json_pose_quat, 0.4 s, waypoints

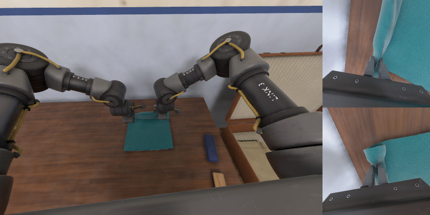R 548 -42 195, 47 6 -88, -88 1 -47, 11. L 549 123 194, 47 -6 -88, -88 0 -47, 12. Base. Head -6 49. Camera 128 -8 730, 66 -7 -75, -10 -100 0
{"right": {"position": [0.548, -0.042, 0.195], "rotation": [0.192, -0.689, 0.683, -0.147], "gripper": 0.011}, "left": {"position": [0.549, 0.123, 0.194], "rotation": [0.150, -0.679, 0.692, -0.191], "gripper": 0.012}, "base": [0.000, 0.000, 0.000], "head": [-0.100, 0.851]}

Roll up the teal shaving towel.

{"right": {"position": [0.530, -0.043, 0.199], "rotation": [0.296, -0.665, 0.644, -0.234], "gripper": 0.007}, "left": {"position": [0.530, 0.124, 0.198], "rotation": [0.236, -0.642, 0.667, -0.295], "gripper": 0.007}}
